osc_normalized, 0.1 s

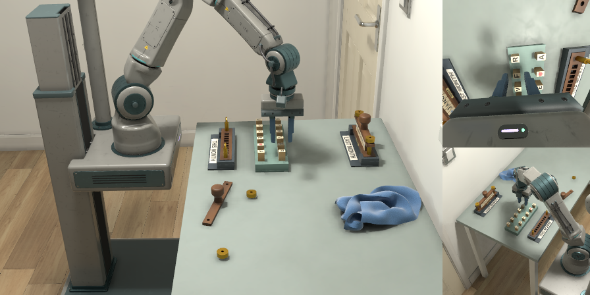R 491 -164 856, -1 1 -100, -100 -1 1, 35. Camera 405 -1619 1594, -5 88 -47, 100 3 -4

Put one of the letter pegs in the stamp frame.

[-0.005, 0.004, -0.031, 0.000, 0.000, 0.000, 0.37]
